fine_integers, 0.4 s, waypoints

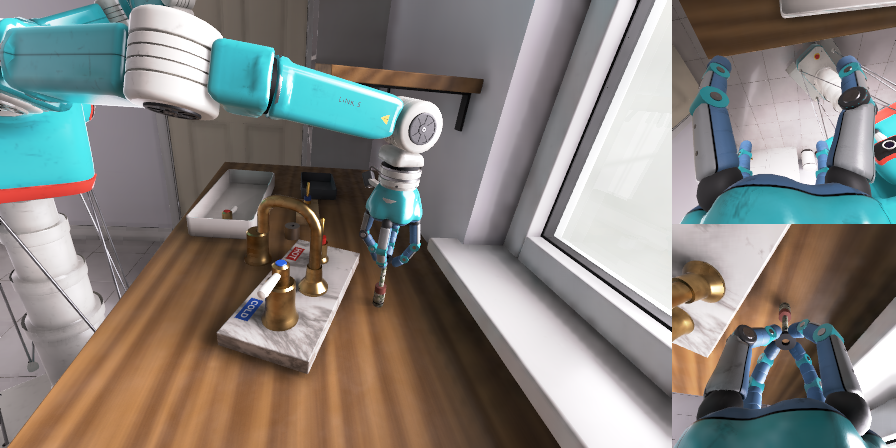R 434 -695 102, 0 0 -100, 43 -90 0, 17, tips 0 -13 123, 16 0 123, 0 18 123, -15 0 123. L 412 74 298, 0 0 -100, 0 -100 0, 126, tips 0 73 123, 73 0 123, 0 -73 123, -73 0 123. Base. Camera 46 -966 379, 63 64 -44, 74 -67 9
43380,-69520,10171,30582,6993,16,1717,0,-1299,12314,1563,0,12259,0,1758,12315,-1525,0,12275,41227,7420,29837,-31413,10,24,12610,0,7273,12311,7279,0,12309,0,-7278,12309,-7280,0,12308,0,0,0

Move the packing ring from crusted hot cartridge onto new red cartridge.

43244,-68090,12238,30359,7966,-11,200,0,-563,11962,712,0,11894,0,635,11827,-606,0,11873,41256,7408,29836,-31414,10,10,12610,0,7273,12311,7279,0,12308,0,-7278,12309,-7280,0,12308,-6,0,-1
